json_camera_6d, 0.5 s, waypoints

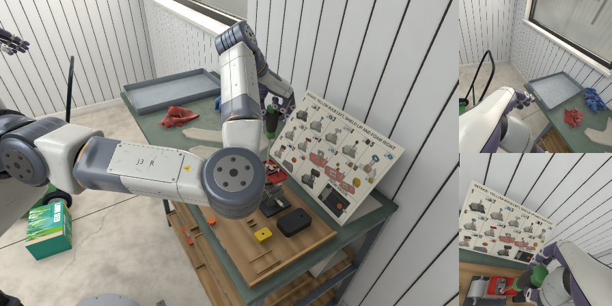R 116 -101 733, 0 77 64, 99 -7 9, 26, tips 14 25 124, 24 66 126, 6 67 125, -9 41 58, -21 39 53. L -705 -350 912, 76 45 46, 19 53 -82, 96, tips 15 12 123, 21 -106 124, 4 -106 125, -13 -107 122, -28 -104 102. Camera 739, 0 -78 -63
{"right": {"position": [0.116, -0.101, 0.733], "rotation": [-0.118, -0.633, 0.765, 0.993, -0.071, 0.094], "gripper": 0.026, "thumb": [0.014, 0.025, 0.124], "index": [0.024, 0.066, 0.126], "middle": [0.006, 0.067, 0.125], "ring": [-0.009, 0.041, 0.058], "little": [-0.021, 0.039, 0.053]}, "left": {"position": [-0.705, -0.350, 0.912], "rotation": [0.618, -0.716, -0.325, 0.186, 0.534, -0.825], "gripper": 0.096, "thumb": [0.015, 0.012, 0.123], "index": [0.021, -0.106, 0.124], "middle": [0.004, -0.106, 0.125], "ring": [-0.013, -0.107, 0.122], "little": [-0.028, -0.104, 0.102]}}

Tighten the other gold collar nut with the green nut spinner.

{"right": {"position": [0.117, -0.101, 0.731], "rotation": [-0.360, -0.590, 0.723, 0.933, -0.226, 0.280], "gripper": 0.038, "thumb": [0.014, 0.020, 0.124], "index": [0.024, 0.072, 0.126], "middle": [0.006, 0.072, 0.125], "ring": [-0.009, 0.040, 0.059], "little": [-0.021, 0.039, 0.054]}, "left": {"position": [-0.705, -0.350, 0.911], "rotation": [0.617, -0.717, -0.325, 0.186, 0.534, -0.825], "gripper": 0.096, "thumb": [0.015, 0.012, 0.123], "index": [0.021, -0.106, 0.124], "middle": [0.004, -0.106, 0.125], "ring": [-0.013, -0.107, 0.122], "little": [-0.028, -0.104, 0.102]}}
